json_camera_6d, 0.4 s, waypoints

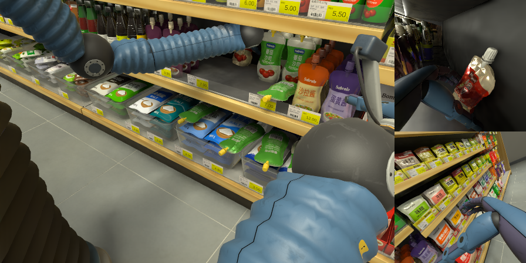R 291 -34 396, 33 -33 88, 94 18 -29, 116, tips 15 -27 139, 23 111 142, 6 111 142, -11 111 137. L 187 -328 1127, 45 14 88, 80 37 -47, 112, tips 15 22 141, 23 -105 142, 6 -105 142, -10 -106 137. Camera 866, -2 -81 -58
{"right": {"position": [0.291, -0.034, 0.396], "rotation": [0.067, -0.928, -0.366, 0.940, 0.181, -0.288], "gripper": 0.116, "thumb": [0.015, -0.027, 0.139], "index": [0.023, 0.111, 0.142], "middle": [0.006, 0.111, 0.142], "ring": [-0.011, 0.111, 0.137]}, "left": {"position": [0.187, -0.328, 1.127], "rotation": [0.396, -0.916, -0.055, 0.802, 0.375, -0.466], "gripper": 0.112, "thumb": [0.015, 0.022, 0.141], "index": [0.023, -0.105, 0.142], "middle": [0.006, -0.105, 0.142], "ring": [-0.010, -0.106, 0.137]}}

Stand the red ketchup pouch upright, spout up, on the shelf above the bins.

{"right": {"position": [0.291, -0.034, 0.396], "rotation": [0.066, -0.928, -0.367, 0.941, 0.181, -0.288], "gripper": 0.116, "thumb": [0.015, -0.027, 0.139], "index": [0.023, 0.111, 0.142], "middle": [0.006, 0.111, 0.142], "ring": [-0.011, 0.111, 0.137]}, "left": {"position": [0.191, -0.330, 1.133], "rotation": [0.398, -0.916, -0.053, 0.802, 0.376, -0.465], "gripper": 0.111, "thumb": [0.015, 0.021, 0.141], "index": [0.023, -0.103, 0.142], "middle": [0.006, -0.103, 0.142], "ring": [-0.010, -0.104, 0.137]}}
